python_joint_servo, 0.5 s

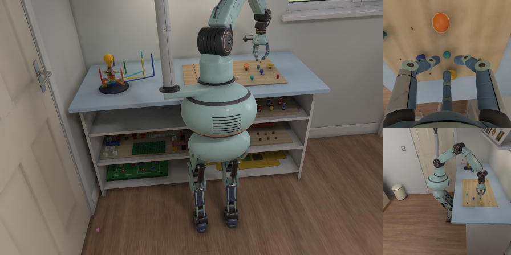R joints 38 48 81 6 45 0, 451 -364 864, 0 0 -100, 74 -68 0, 32, tips 0 -24 146, 21 12 146, -21 12 146. Torso joints 291. Base. Camera -1275 254 1536, 84 -9 -54, -14 -99 -5
arm.servo_j([0.661, 0.836, 1.420, 0.110, 0.792, 0.008])
arm.gripper.move(0.032)
arm.move_thumb(0.000, -0.024, 0.146)
arm.move_index(0.021, 0.012, 0.146)
arm.move_middle(-0.021, 0.012, 0.146)
torso.move(0.291)
base.move(0.000, 0.000, 0.000)

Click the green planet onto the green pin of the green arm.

arm.servo_j([0.656, 0.912, 1.403, 0.116, 0.732, 0.003])
arm.gripper.move(0.033)
arm.move_thumb(0.000, -0.025, 0.146)
arm.move_index(0.022, 0.012, 0.146)
